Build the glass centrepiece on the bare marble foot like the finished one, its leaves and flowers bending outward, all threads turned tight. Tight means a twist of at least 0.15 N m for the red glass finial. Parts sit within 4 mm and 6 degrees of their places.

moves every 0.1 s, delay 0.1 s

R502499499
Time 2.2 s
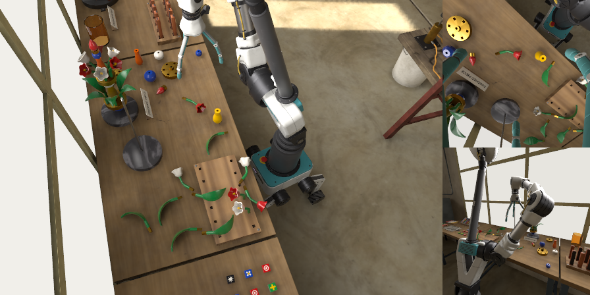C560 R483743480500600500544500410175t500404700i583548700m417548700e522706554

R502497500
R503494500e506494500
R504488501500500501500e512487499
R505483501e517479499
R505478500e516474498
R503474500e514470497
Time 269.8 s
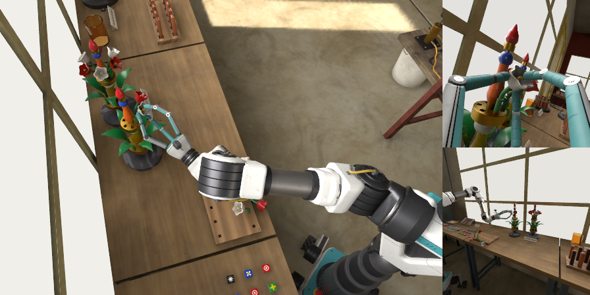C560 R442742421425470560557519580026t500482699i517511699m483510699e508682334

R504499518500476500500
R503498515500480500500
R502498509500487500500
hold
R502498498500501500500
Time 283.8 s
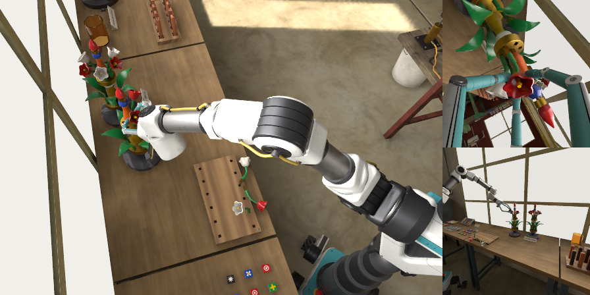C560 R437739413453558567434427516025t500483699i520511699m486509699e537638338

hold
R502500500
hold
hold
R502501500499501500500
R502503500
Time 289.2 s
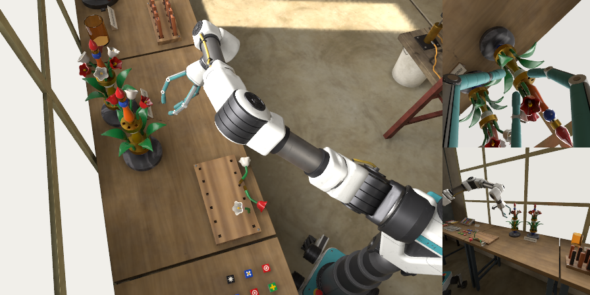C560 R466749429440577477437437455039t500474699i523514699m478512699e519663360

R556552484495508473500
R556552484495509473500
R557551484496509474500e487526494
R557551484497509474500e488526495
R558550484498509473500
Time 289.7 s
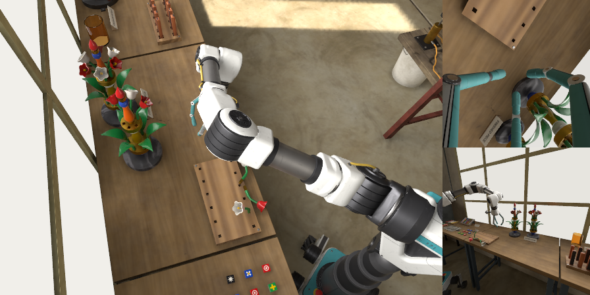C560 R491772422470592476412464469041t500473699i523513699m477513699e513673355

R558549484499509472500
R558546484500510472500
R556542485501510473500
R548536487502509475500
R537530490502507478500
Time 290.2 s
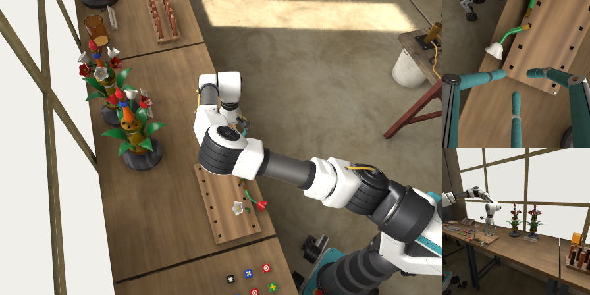C560 R515792416501597476402497482041t500473699i523513699m477513699e508685351

R522519494502505485500
hold
R505501499
hold
hold
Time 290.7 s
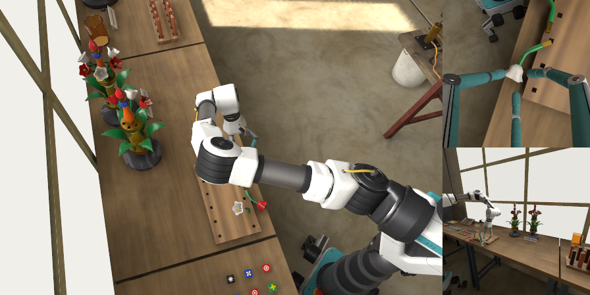C560 R528802413523595477403521491041t500473699i523513699m477513699e506692349

hold
hold
R503507499499500500500
R505516498
R507523497
R507524496
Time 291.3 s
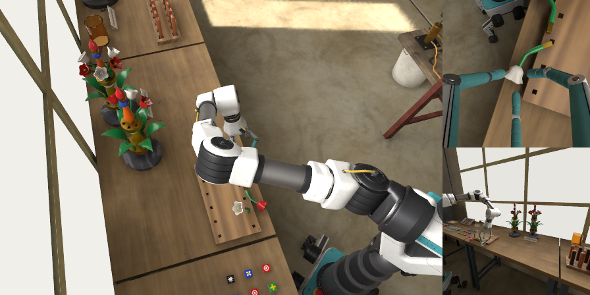C560 R529804412523594476403521490041t500473699i523513699m477513699e506693349

R507521495
R506518495
R505511497
hold
hold
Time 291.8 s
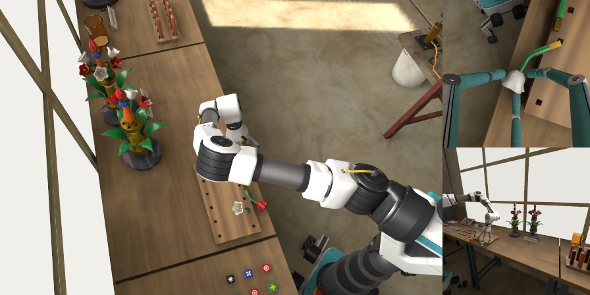C560 R531813410523594476403521490041t500473699i523513699m477513699e506696352

Rt500502500i498499500m502499500
Rt500504500i496498500m504498500
Rt500504500m504498500
Rt500504500i496498500m504498500
Rt500504500i496498500m504498500
Rt500504500m504498500
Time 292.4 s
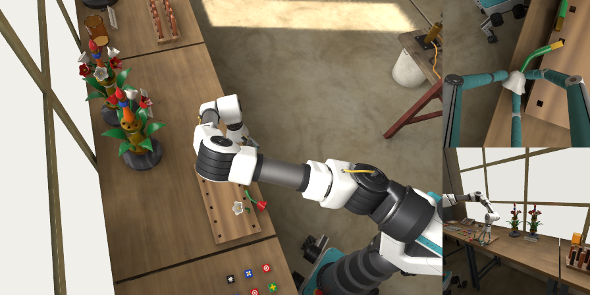C560 R531813410523594476403521490032t500477699i520511699m481511699e506696352

Rt500500501i501500500m501500500
Rt500504499i494496498m506496498
Rt500510496i487493495m513492495
Rt500512496i484491495m515491495
Ri485492495
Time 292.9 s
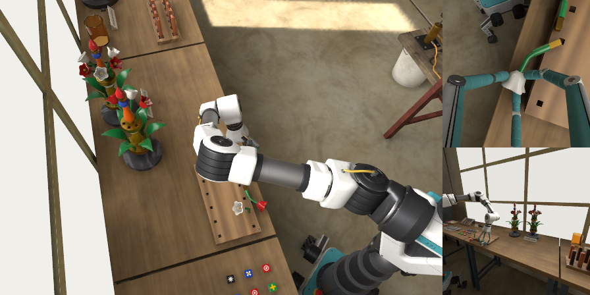C560 R531813410523594476403521490027t500480699i518510699m483510699e506696352

Ri485491495m514492495
Ri484491495
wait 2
R501488500t500511497i483491494m515492495
R500476499m515492494
R496462497504498501500m516491494e500484478
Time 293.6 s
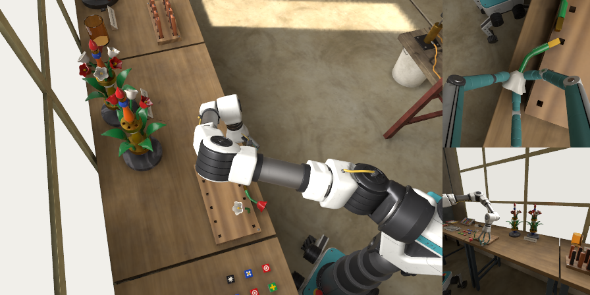C560 R531813410523594476403521490026t500481699i518510699m484509699e506696352

R490452493509495503500i483490494
R480443489513493504500
R471437486515492505500
R463435485517492505500
R458436485517492504500
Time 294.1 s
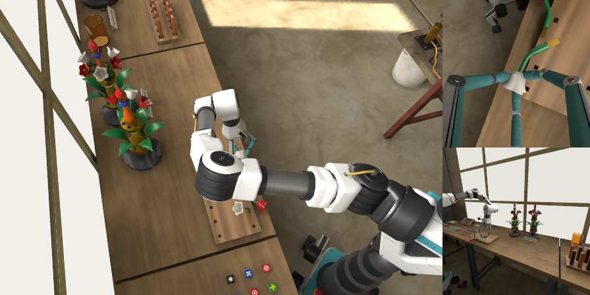C560 R525793408520597490403519486025t500481699i518510699m484509699e507686333

R455438485518492504500e516493436
R452441486518491503500e517498442
R449443487519491503500
R447445488519491503500
R445448488520491503500
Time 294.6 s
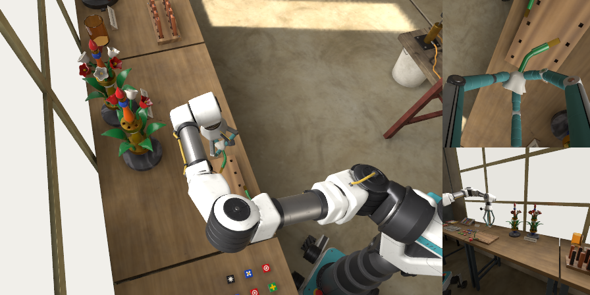C560 R504767404514597519404518479025t500481699i518510699m484509699e514682303

R443450490520490502500
R441453491521490502500
R439456493522490501500e503528482
R437460494523490501500
R435464496524490501500
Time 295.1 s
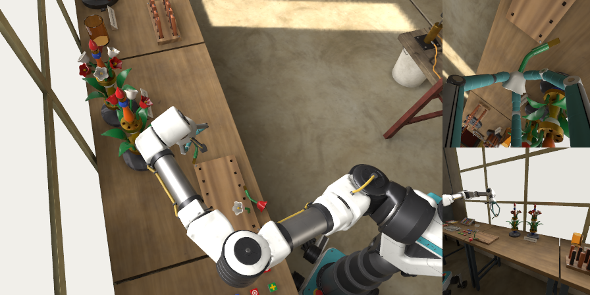C560 R479746402507587548407523472025t500481699i518510699m484509699e519691288

R433468499525490500500
R431473501527490500500i482491493m516492494
R430479504528491499500e484549522
R429485507529491498500
R427492511530491497500
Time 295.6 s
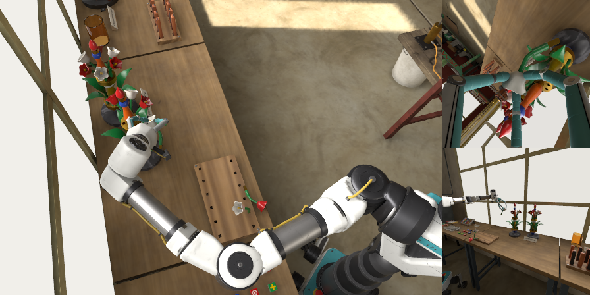C560 R449732403499563578411535470025t500481699i518510699m484509699e516708289

R429500515532491497500
R434509518532492496500
R443516520531493496500
R460521520528495496500
R477522519524496497500e497533565
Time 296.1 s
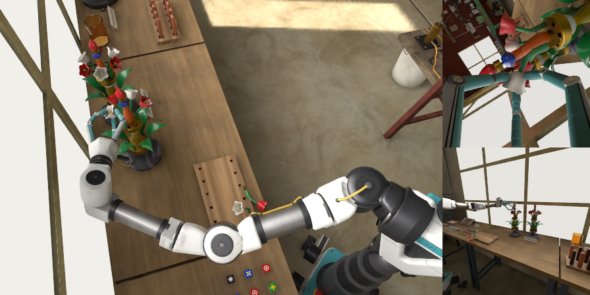C560 R418730410492523597417552481025t500481699i517510699m484509699e509731312

R492515513515497498500e500522544
R500506506508498499500
hold
hold
hold
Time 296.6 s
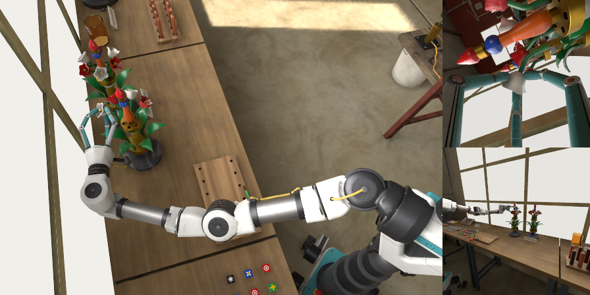C560 R411735415489501599419558490025t500481699i517510699m484509699e509741327

R510501503498499501500
R515504505
R515504505
hold
hold
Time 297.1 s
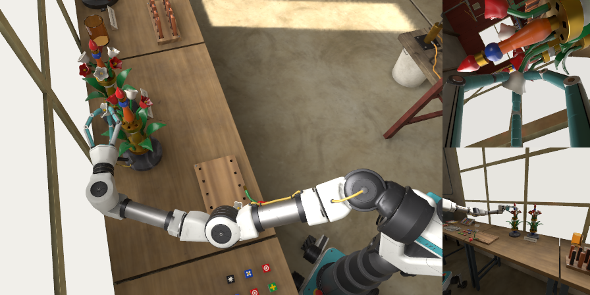C560 R413736416488503599419558488025t500481699i517510699m484509699e511745323

hold
hold
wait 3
R504497500
hold
hold
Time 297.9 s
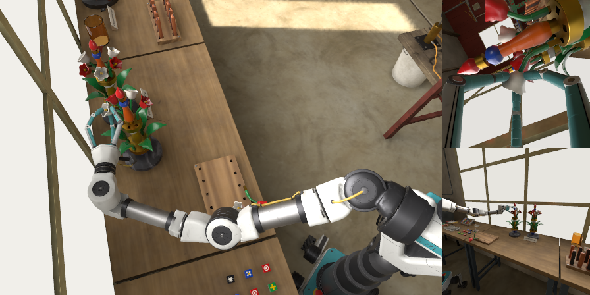C560 R414737416488503599419558488025t500481699i517510699m484509699e511746323

R503498500
hold
hold
R502499501
R501499501
R501501500t501511497i481490493m516493495
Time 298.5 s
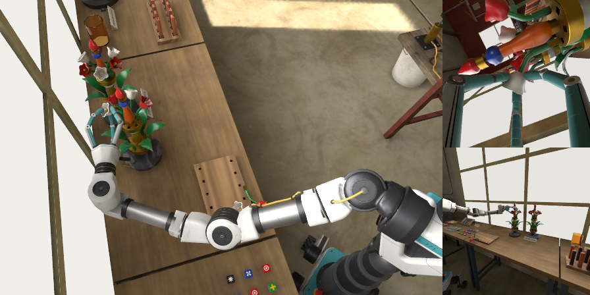C560 R414737416488503599419558488025t500481699i517510699m484509699e511746322

R501503500
R502504499
R503504500
hold
hold
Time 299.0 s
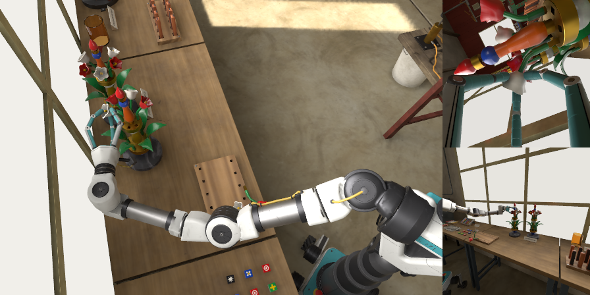C560 R414738416488503599419557489025t500481698i517510699m484510699e511746324

R503499500
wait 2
R503500500
R503502500499499500500
R503505500
R503505500
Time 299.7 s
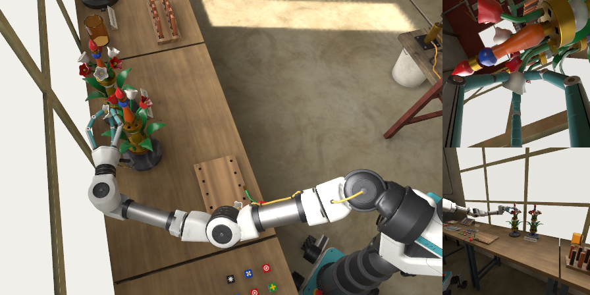C560 R414740416488503599419557488025t500481698i517510699m484510699e511747324

R503503500
Rt501508498i486493495m512494496
Rt500503500i495498499m504498499
Rt500499500i501500500m499500500
Rt500499500i501501500m499501500
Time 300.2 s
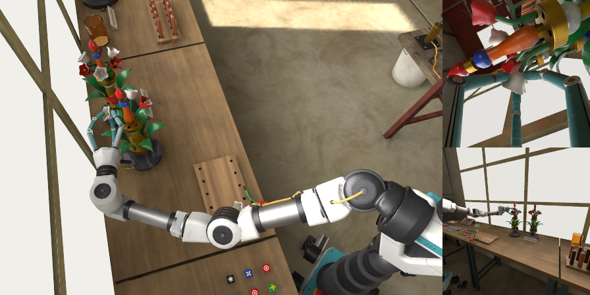C560 R414742416487504599419558487026t500481699i518510699m484510699e512748323

Rt500498500i501501500m498501500
Rt500498500i501501500m498501500
Rt500494500i504502500m494503500
Ri505502500
Rt500496500
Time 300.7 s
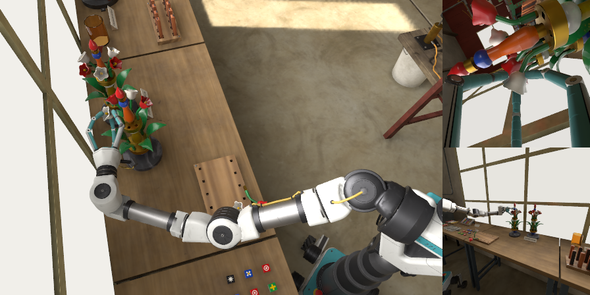C560 R414742416487504599419558487034t500477699i521512700m480512699e512748323

Rt500498500i501501500m498501500
hold
hold
R505498489
R506497477
R508497464t500500501
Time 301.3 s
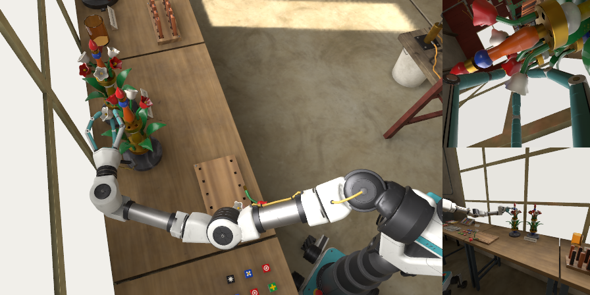C560 R414742416487504599419557487043t500473699i524514700m476514699e512748323

R512497459t500499501
R524500458499500501500t500504499i494496498m506496498e516512462
R539504458496500502500t500501500i499499500m500499500
R555508464486499506500
R566509472476498510500
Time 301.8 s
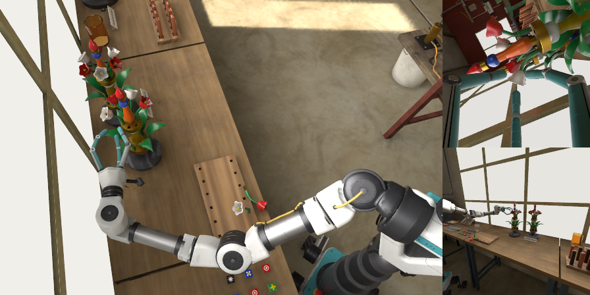C560 R422743398486506599419556485037t500474699i521512699m478512699e518753307

R571511483468498514500e534478425
R572512489465499515500
R571514493463501516500
R570516495462502515500
R570517497462504514500
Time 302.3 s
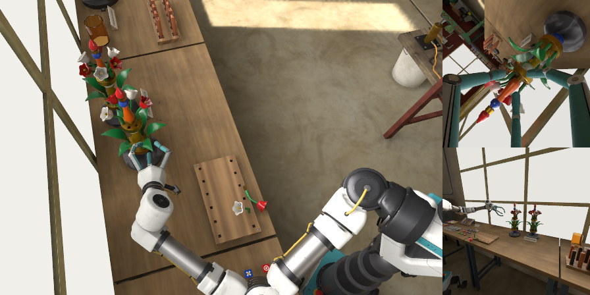C560 R448750390479543588412530464041t500473700i523513699m476513699e534744275

R570518497462504513500e501415478
R571520498462505512500e495410492
R572521498462505511500
R573523498462506509500
R573525498462506508500
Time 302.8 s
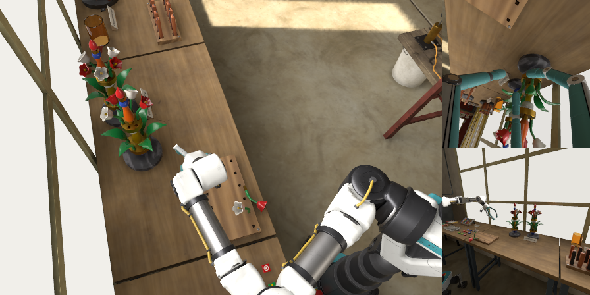C560 R480762386469581550408486464041t500473700i523513699m476513699e535708265

R573527498462507507500
R573529497462507506500
R572530496463506505500
R572531495465506504500
R571533494467505503500
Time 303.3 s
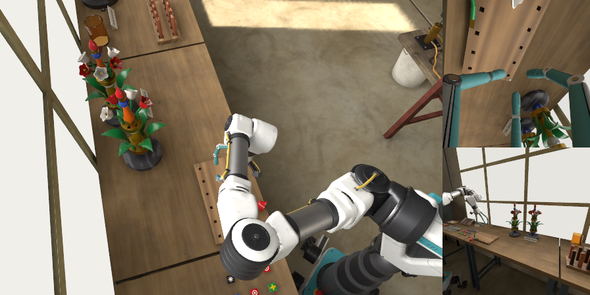C560 R510775382462593505408463488041t500473700i523513699m476513699e521678292

R570534493468505502500
R569537491470505501500
R568538490474504501500
R562540487481503500500
R554539485489502500500
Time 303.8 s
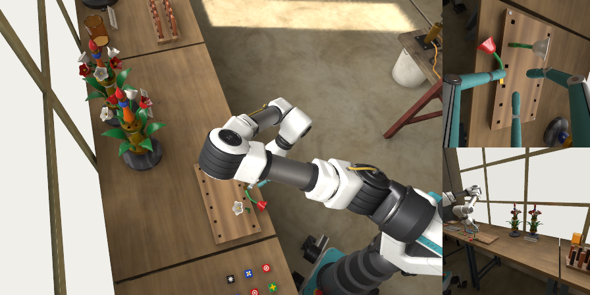C560 R538790376458585468409460512041t500473700i523513699m476513699e509680347

R539536484
R525531485
R512520490
hold
hold
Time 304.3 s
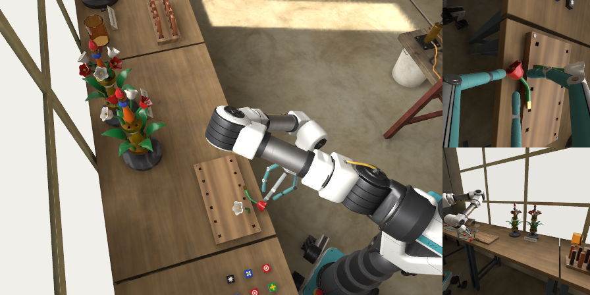C560 R551803370458583463409461516041t500473700i523513699m476513699e512693373

hold
R501499500
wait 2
R500500500
hold
R499500500
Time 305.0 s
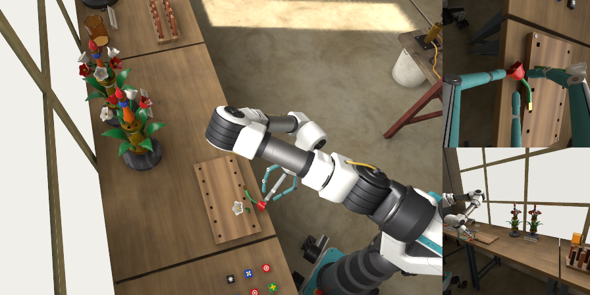C560 R551804370458583463409461515041t500473700i523513699m476513699e512693373

hold
hold
hold
R498507496499500500500
R494514493
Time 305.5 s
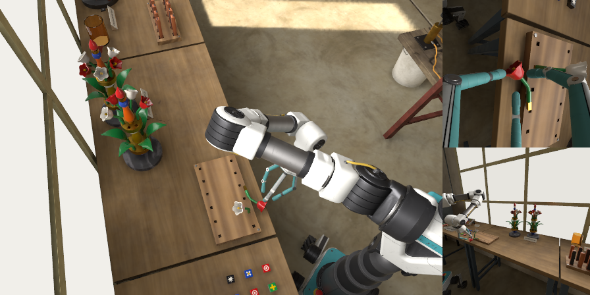C560 R550804370458583463409461515041t500473700i523513699m476513699e512693372

R491520491
R490521490
R491519491
R493516492
R496510495
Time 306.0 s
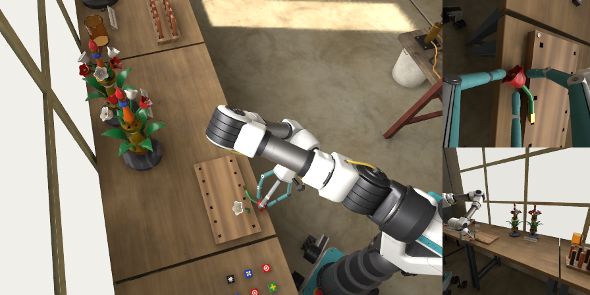C560 R546813367458583463409461516041t500473700i523513699m476513699e513694374

hold
hold
R501499499t500503500i498499500m502499500
Rt500506500i496498500m504498500
Rm504498500
Rt500505500i496498500m504498500
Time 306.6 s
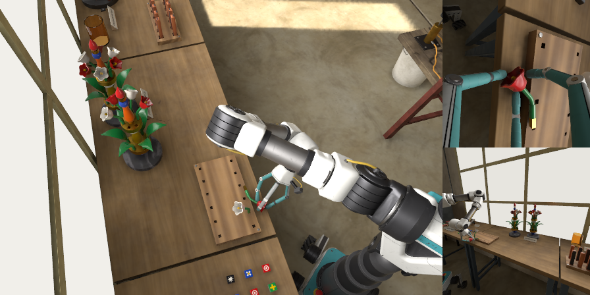C560 R545815366458583463409461516038t500475700i522513699m477513699e513694375

Rt500505500i496497500m504498500
Rt500506500i496497500m504498500
Rt500503499i497498499m503499499
Rt500507497i490495496m510494496
Rt500512495i484491494m516490494
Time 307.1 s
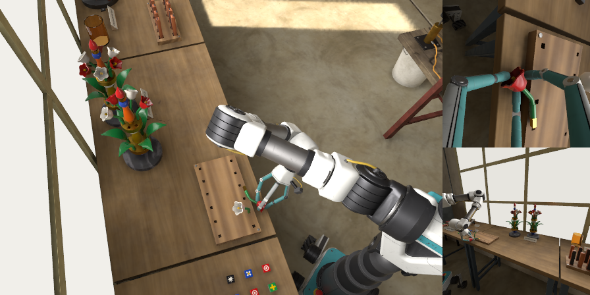C560 R545815365458583463409461516028t500481700i518511700m481511700e513694375

Rt500514495i482490493m518489493
Rt500513496
hold
hold
R501488500
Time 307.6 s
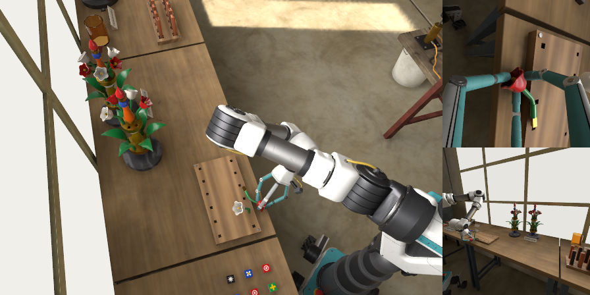C560 R545815366458583463409461516026t500483699i517510699m482511699e513694375

R500476501
R492464507
R483458514
R470452522
R460447527
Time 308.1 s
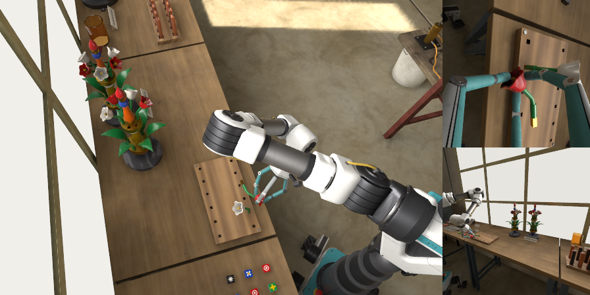C560 R543805368458583463409461516026t500483699i517510699m482511699e511688366

R452445528499501501500i483492494
R449445528500503501500
R447447526500510501500
R446448524501518501500
R444449520500527503500
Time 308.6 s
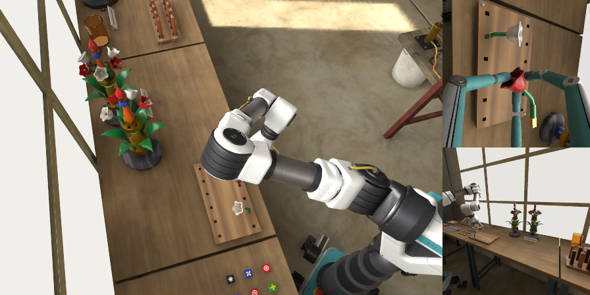C560 R523783379457583464410462519026t500483699i516510699m481511699e511674344

R443450518500533504500e516473451
R442453516498537507500e518475451
R442456515497539509500e520479451
R444460513495540512500e519484453
R445463511494540514500e520488457
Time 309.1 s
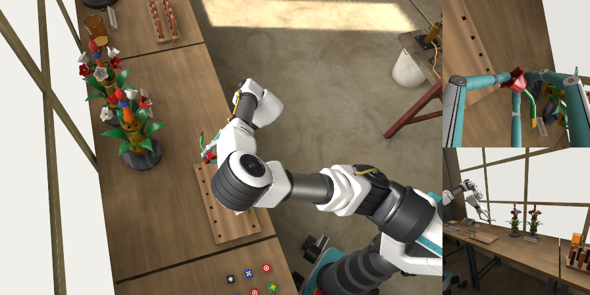C560 R494761390439579490434457561026t500483699i516510699m481511699e518663322

R448467509492538517500
R449470508491537519500
R451473507489535522500
R452476506488533524500
R453478505487530527500
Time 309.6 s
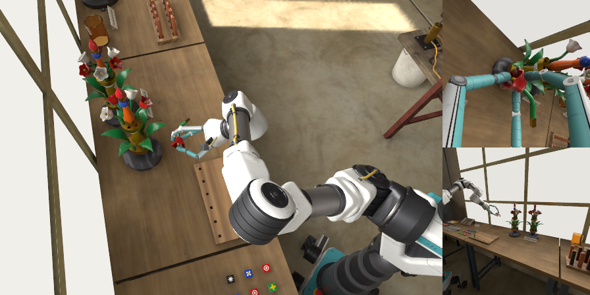C560 R470747395423561519488457589026t500483699i516510699m481511699e526658304

R454481505487528528500
R454483504486525530500e497509492
R455485504485523532500e492516494
R456487504485520534500e486524496
R457490505485518535500
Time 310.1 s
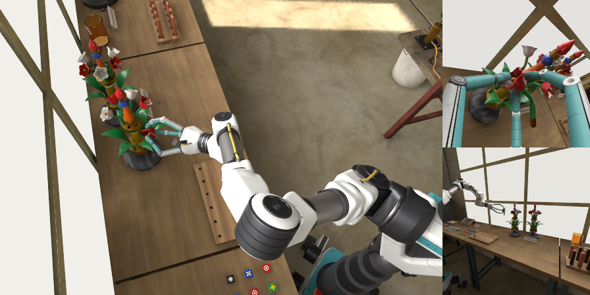C560 R449738398415533541537483591026t500483699i516510699m481511699e529659298

R458492505485514536500
R460494505484512537500
R463497507484508538500e473546509
R467500510485506539500t500511497m519490493e472546516
R476505513488503535500
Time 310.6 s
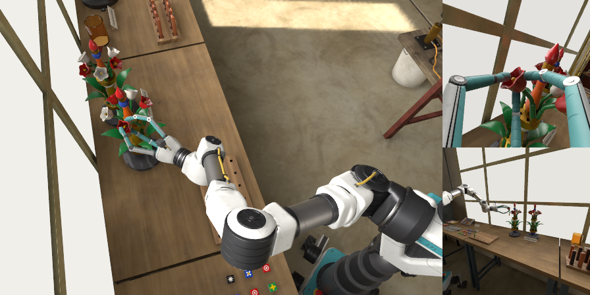C560 R432734401415502553552523582026t500483699i516510699m481511699e521674296

R485508514490501530500
R494506511494500520500
hold
hold
hold
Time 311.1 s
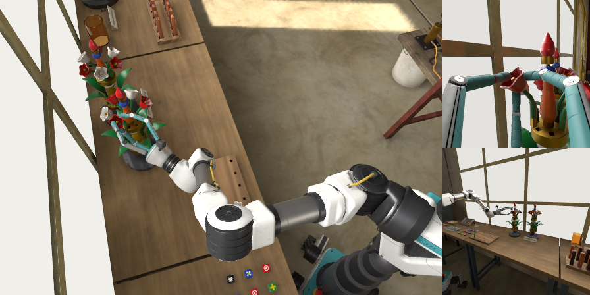C560 R424735406421478557539553575026t500483699i516510699m482511699e513688303

hold
hold
hold
R502497501
hold
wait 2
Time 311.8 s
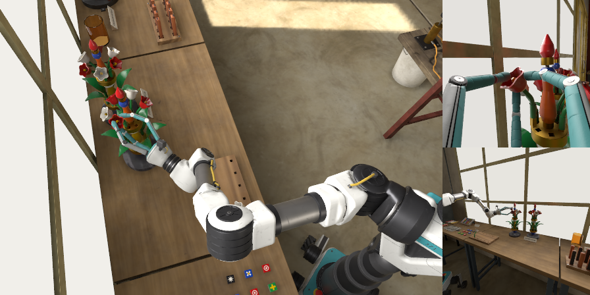C560 R425735406421477557539552576026t500483699i516510699m482511699e513688303

R503502506
R503506510500501500500
R503506510
R502503506
hold
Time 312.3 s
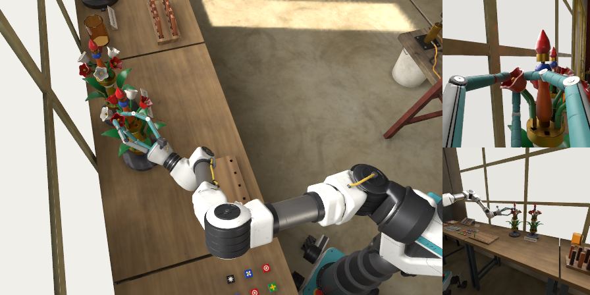C560 R425737409421478557540552575026t500483699i516510699m482511699e512690304

hold
R502498500
R502499500501500500500
R502500500
R502502499
R501503500t499511497i483493494e497504506
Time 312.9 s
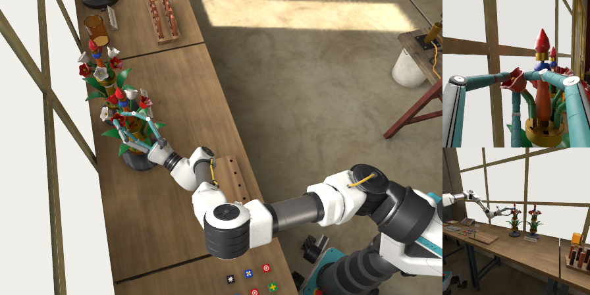C560 R425737409421477557540552576026t500483699i516510699m482511699e511691305

R501504500
hold
R502501500
hold
hold
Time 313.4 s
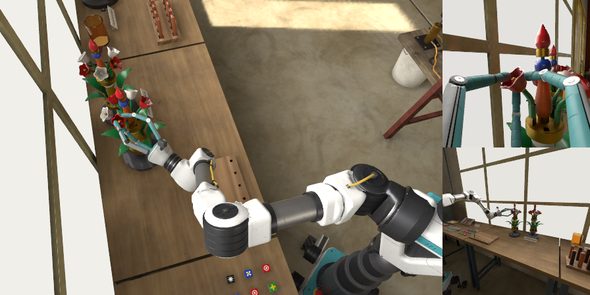C560 R425739409421477557540552576026t500483699i516511699m481511699e511692305

R502498500
hold
R502500500
R502502500
R502505500
R502505500500500499500
hold
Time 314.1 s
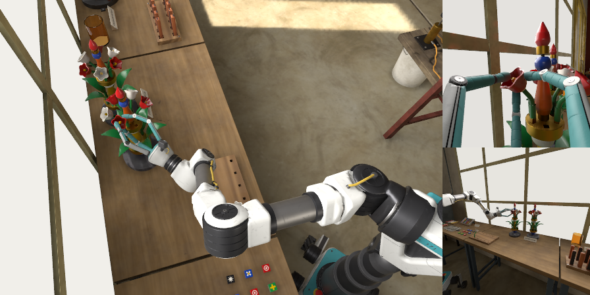C560 R425740409421477557540552576026t500483699i516511699m481511699e511693305

Rt499508498i488494496m515492495
Rt500503499i496498499m505497498
Rt500499500i501500500m499500500
Rt500499500i501501500m499501500
Rt500498500i502501500m499501500
Rt500498500i502501500m499501500
Rt500493500i505502500m496502500
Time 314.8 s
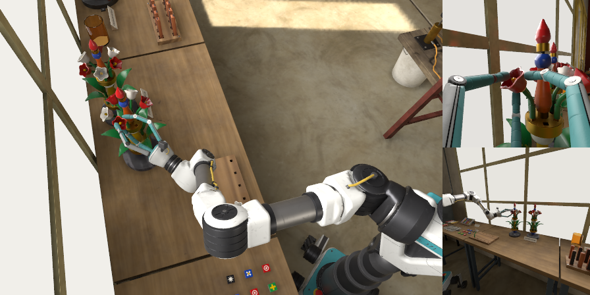C560 R425741409421478557540551576030t500481699i518512699m479512699e510693305

Rt500493500i505502500m495503500
Rt500494500
Rm499501500
Rm502499500
Ri501500500
hold
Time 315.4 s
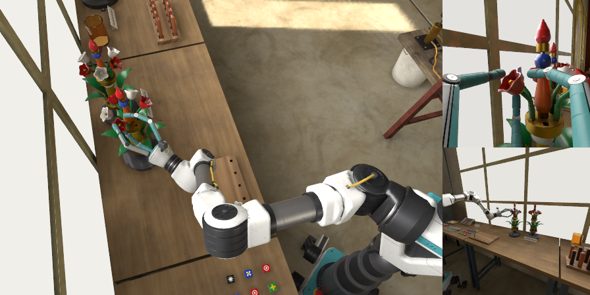C560 R425741408421478557540551576043t500473699i523514699m474515700e511693305

hold
R511501493
R520503486500499500500e502503493
R526502478499495501500e504497491
R525497473496490501500t500496500i503501500m497501500
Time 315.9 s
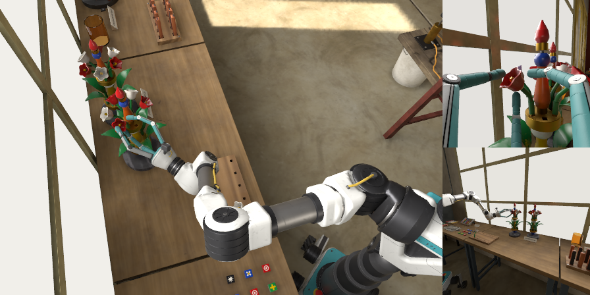C560 R429742406421478557540551576043t500473699i524514699m476514700e511693304

R516486463492482500500t500494500i505503500m495503500
R505476452489476498500e511467496
R495470442488473497500e515459494
R490469436486473495500e518455497
R490472433485473493500e521454496
